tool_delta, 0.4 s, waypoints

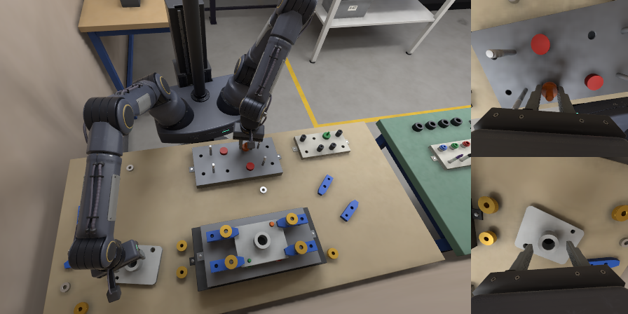R -275 769 69, 0 100 0, -89 0 -46, 68. L 86 781 500, 0 100 0, -100 0 7, 31. Base. Camera 833, 5 87 50, 100 -6 0

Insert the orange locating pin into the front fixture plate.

R500500500 L500499508500500500469 B500500500
